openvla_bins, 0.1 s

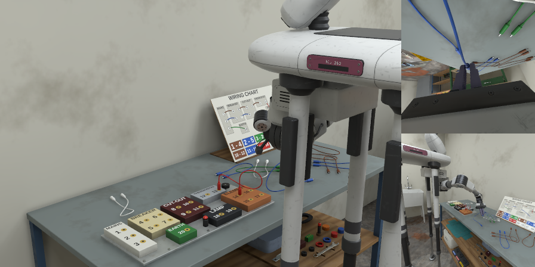R 366 95 1922, 61 64 47, -39 -27 88, 10. Base. Camera 772, -2 -95 -30

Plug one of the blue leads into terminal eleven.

117 129 119 124 135 142 1 128 128 128
